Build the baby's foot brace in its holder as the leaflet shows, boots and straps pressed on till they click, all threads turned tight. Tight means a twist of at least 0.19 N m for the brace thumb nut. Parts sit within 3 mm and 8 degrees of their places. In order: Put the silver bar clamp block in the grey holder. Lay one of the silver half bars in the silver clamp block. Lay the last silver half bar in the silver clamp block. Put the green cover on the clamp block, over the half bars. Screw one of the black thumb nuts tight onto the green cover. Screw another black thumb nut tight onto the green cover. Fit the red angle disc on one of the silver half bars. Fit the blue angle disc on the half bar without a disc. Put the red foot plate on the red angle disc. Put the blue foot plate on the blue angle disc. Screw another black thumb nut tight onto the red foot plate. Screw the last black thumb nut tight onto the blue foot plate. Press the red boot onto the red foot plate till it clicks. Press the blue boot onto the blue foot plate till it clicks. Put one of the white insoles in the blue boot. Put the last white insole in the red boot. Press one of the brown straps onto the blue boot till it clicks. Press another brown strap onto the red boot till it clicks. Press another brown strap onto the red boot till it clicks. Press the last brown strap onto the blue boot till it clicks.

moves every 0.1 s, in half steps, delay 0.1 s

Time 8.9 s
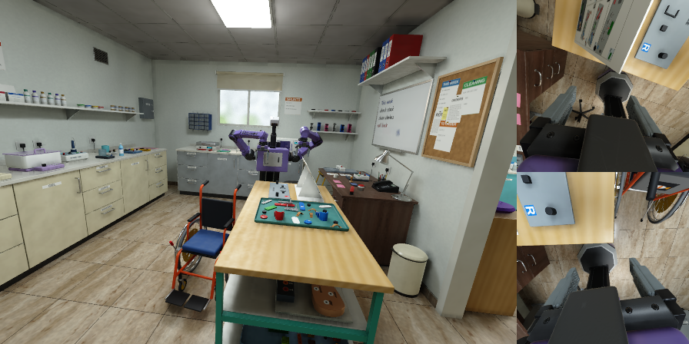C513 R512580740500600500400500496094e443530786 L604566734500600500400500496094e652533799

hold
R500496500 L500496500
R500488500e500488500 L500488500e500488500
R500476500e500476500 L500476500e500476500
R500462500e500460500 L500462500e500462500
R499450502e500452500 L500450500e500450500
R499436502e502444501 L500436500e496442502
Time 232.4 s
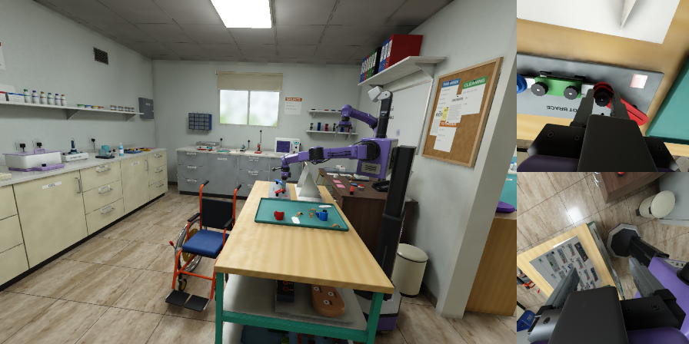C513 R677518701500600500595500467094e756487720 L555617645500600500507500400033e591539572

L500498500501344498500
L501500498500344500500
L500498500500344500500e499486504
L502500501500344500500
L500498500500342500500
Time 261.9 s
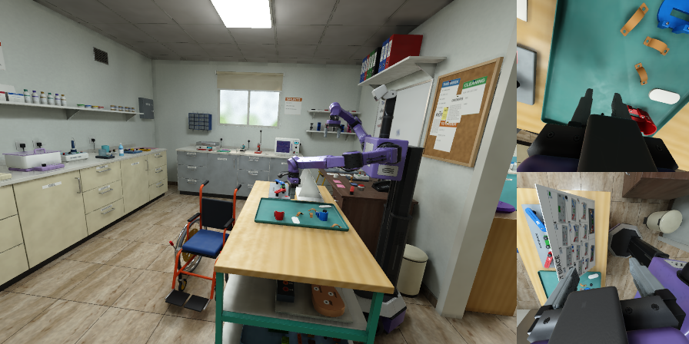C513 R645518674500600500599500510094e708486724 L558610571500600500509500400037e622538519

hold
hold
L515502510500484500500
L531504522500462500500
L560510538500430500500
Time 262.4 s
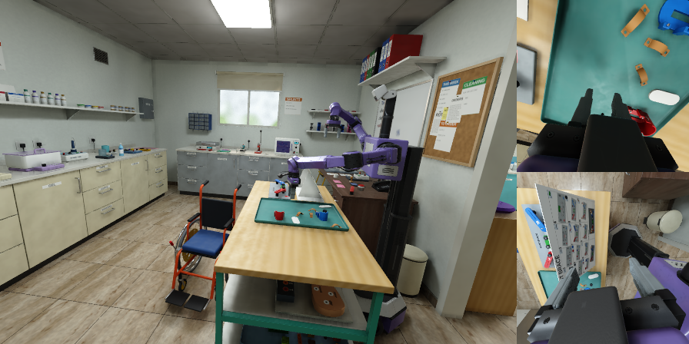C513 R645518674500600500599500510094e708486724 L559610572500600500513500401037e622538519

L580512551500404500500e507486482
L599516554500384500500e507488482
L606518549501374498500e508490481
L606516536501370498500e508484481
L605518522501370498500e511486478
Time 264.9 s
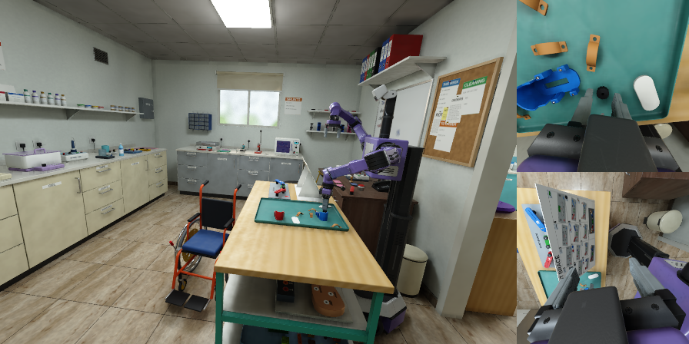C513 R645518674500600500599500510094e708486724 L612624565500600500541500591037e639533494

L500530500
hold
hold
hold
hold
L500500500500500500463
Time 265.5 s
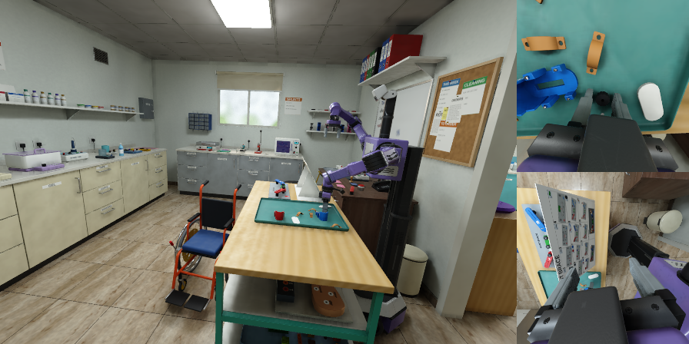C513 R645518674500600500599500510094e708486724 L612628565500600500537500593037e638535495

hold
hold
hold
L500490500
L500472500
L488454495500488500500
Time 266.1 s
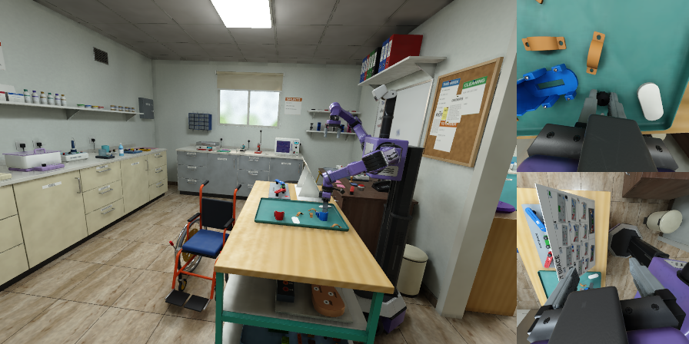C513 R645518674500600500599500510094e708486724 L612628565500600500537500593024e638535495

L468442485501466498500
L440442475500438500500e515482486
L415452464500414500500e508488494
L399462458500396500500
L390472453500386500500
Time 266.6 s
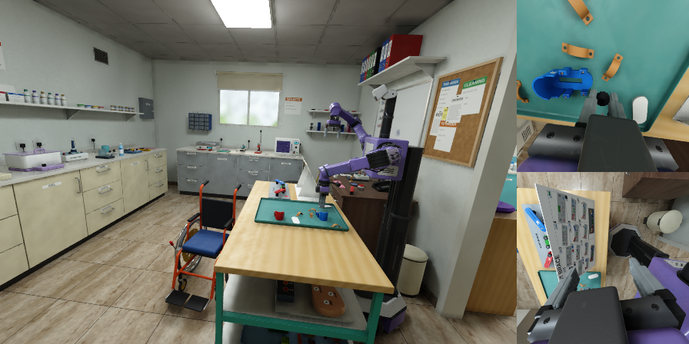C513 R645518674500600500599500510094e708486724 L600617560500600500496500600024e640531493

L386474452500382500500
L386476452500382500500
L386476452500382500500e473492525
L386476452500382500500
L387476453499384502500
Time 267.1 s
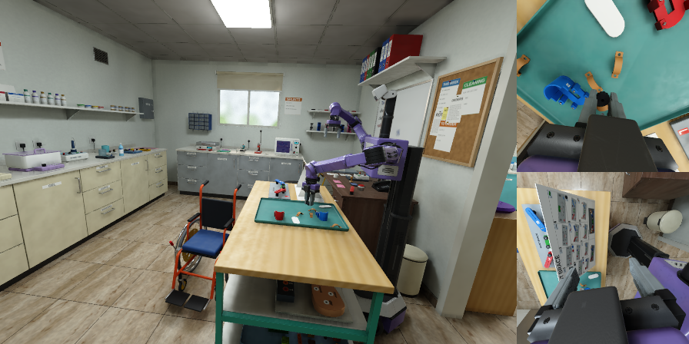C513 R645518674500600500599500510094e708486724 L580613552501600500431501572024e636529496

L392478454499388502500
L405478460500402503500
L424484469500422503500e475498532
L449488480500448503500
hold
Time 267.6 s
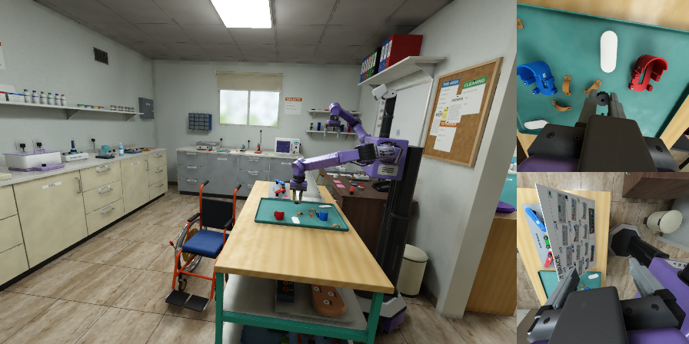C513 R645518674500600500599500510094e708486724 L561609544501600500401500512024e630527504

L488496495
hold
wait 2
B500500498
B501500490
B502500478
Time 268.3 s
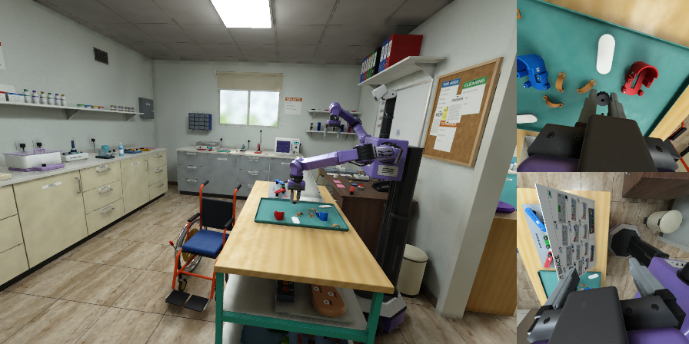C513 R645518674500600500599500510094e708486724 L558608543500600500400500504024e629527505

L500500503 B503500466
R502500504 B503500456
L500500506 B504500446
R503500503 B505500437
L500498503 B506500430
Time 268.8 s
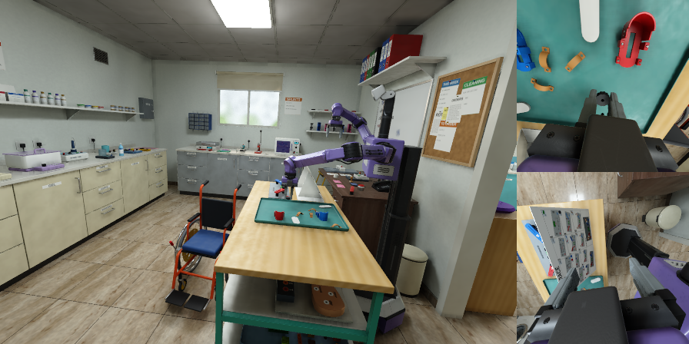C513 R655518685500600500600500495094e728486725 L550609569500600500402500519024e611527523

B507500425
B507500420
R502500501 B507500417
L502500501 B507499416
B507499418
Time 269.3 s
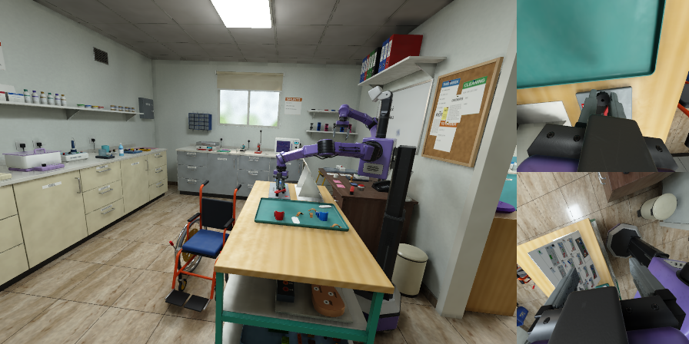C513 R674518700500600500596500471094e752487721 L543609613500600500410500543024e594527551

R503500500 B507499420
B506500425
B506500430
B505500437
L500498497 B505500445
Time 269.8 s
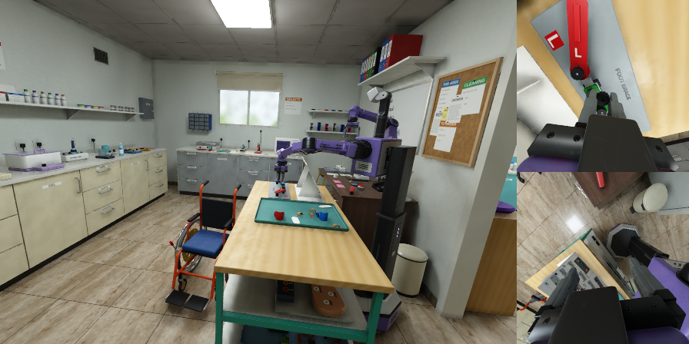C513 R702518711500600500583500444094e785487706 L551609667500600500427500568024e580527595

R498498499 B504500456
B503500467
B502500478
R497500497 L498500496 B501500490
R497500497 L497500495
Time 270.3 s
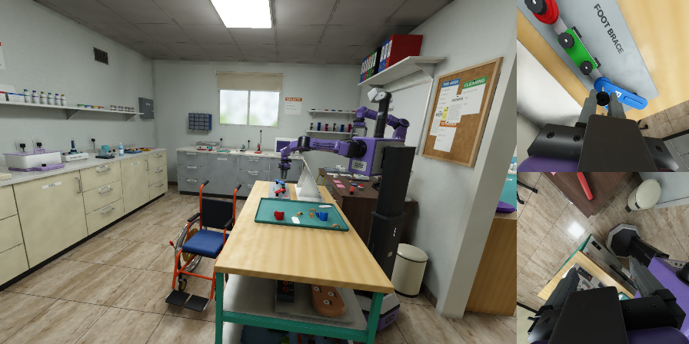C513 R714518713500600500575500434094e794487699 L559608688500600500436500577024e579527610

hold
hold
hold
hold
L500514500
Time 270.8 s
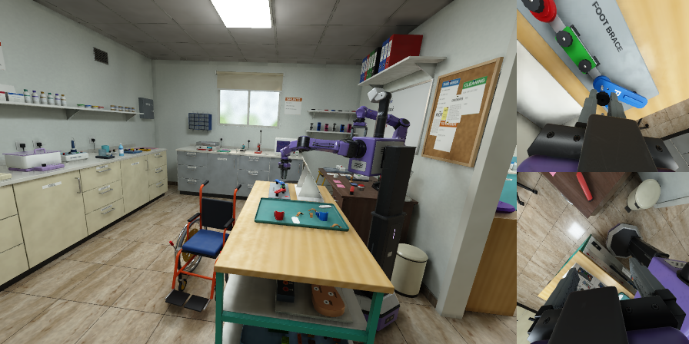C513 R714518712500600500575500433094e794486699 L559608688500600500436500577024e578527610

L500526497
L500528497
hold
hold
hold
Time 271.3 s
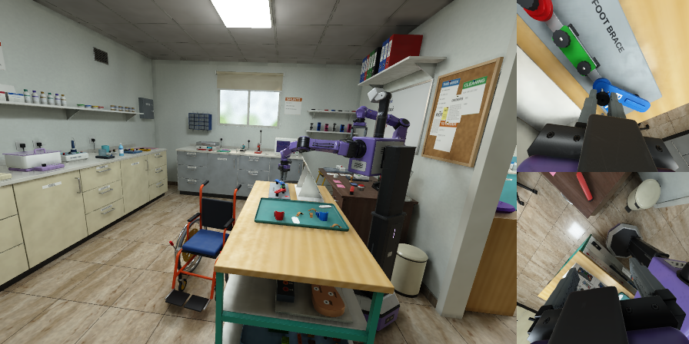C513 R714518712500600500575500434094e794486699 L559612687500600500436500577024e579528611

hold
L500504497
L500508497500498500500
L500520497
L501528498500504500500
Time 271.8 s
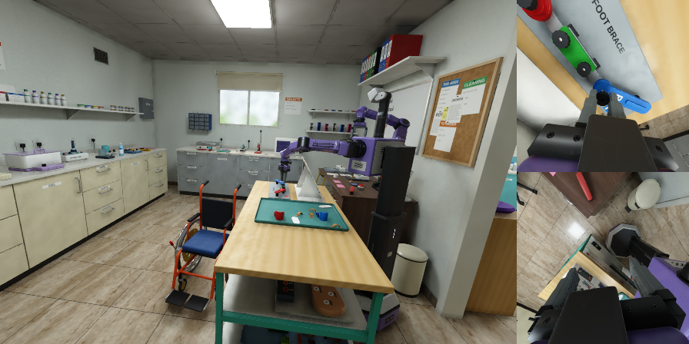C513 R714518712500600500575500434094e793486699 L559613687500600500436500576024e579528611

L501524498500534500500
L500514500500570500500e498514499
L500506500500608500500e498514496
L503504500500634500500
L501504498500650500500e501518493
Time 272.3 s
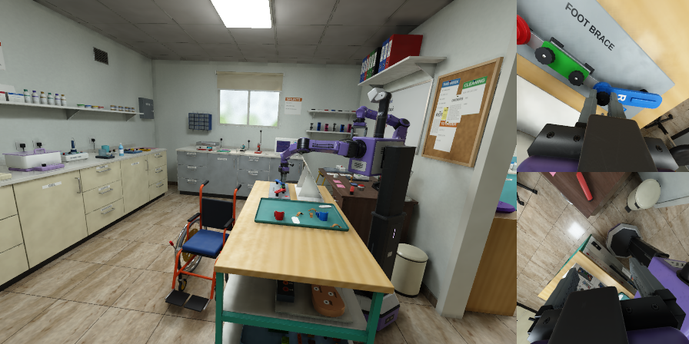C513 R714518712500600500575500433094e793487699 L559616687500600501468499595024e579530611

L501504498500656500500
L501504498500658500500
L501504498499660502500e500520494
L501504498499660502500
L501504498499660502500
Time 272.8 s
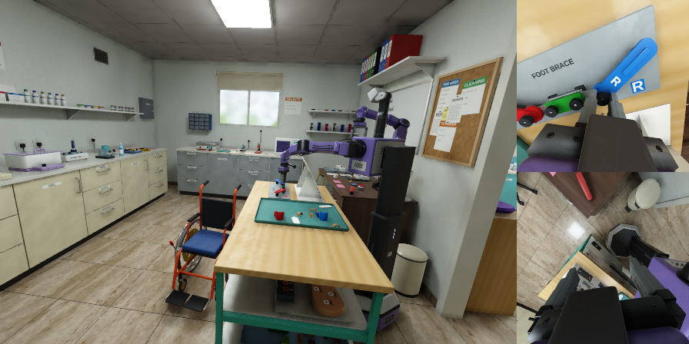C513 R714518712500600500575500433094e794486699 L559616687500600500567500575024e578533610

L501504498500660500500
L501504498500660500500e500516497
L500504497500660500500
L500504497499660502500
L500504497500660500500e501516493
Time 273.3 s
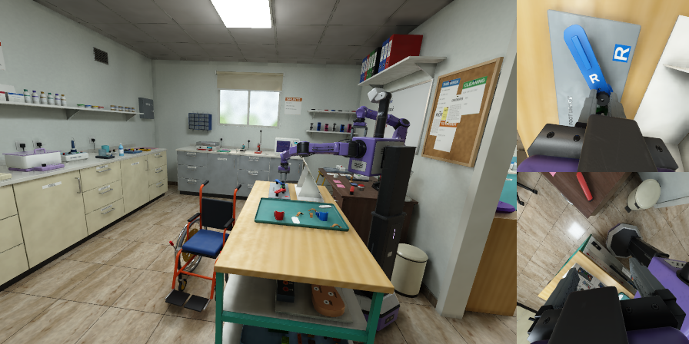C513 R714518712500600500575500433094e793487699 L559616687500600500597500476024e578536609

L500504497499660502500
L500504497500660500500
L500504497502660501500e500514494
L498504499502660501500
L498504499502660501500e501516490
